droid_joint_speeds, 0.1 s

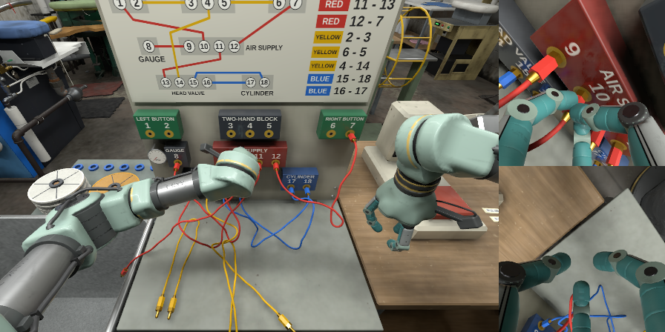R joints 81 56 -74 126 135 -134 8, 403 -292 1100, 5 -13 -99, -34 93 -14, 27, tips 0 -21 146, 19 10 146, -19 10 146. L joints 66 16 -74 104 51 -110 -72, 633 24 1094, 82 -1 -57, 57 -2 82, 4, tips 0 -5 136, 11 -7 146, -11 -6 145. Torso joints 488. Base. Head 0 40. Camera 106 -1 1533, 76 0 -65, 0 -100 0

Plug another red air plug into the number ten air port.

[0.01, 0.01, -0.01, 0.03, 0.01, 0.00, 0.02, 0.81, 0.000, 0.000, 0.000, 0.000, 0.000, 0.000, 0.000, 0.000, 0.000, -0.09, 0.03, 0.01, 0.25, 0.06, -0.27, 0.18, 0.94, 0.000, 0.090, 0.049, 0.094, -0.059, 0.100, -0.092, -0.059, 0.099, 0.000, 0.000, 0.000, 0.00, 0.00, 0.00]
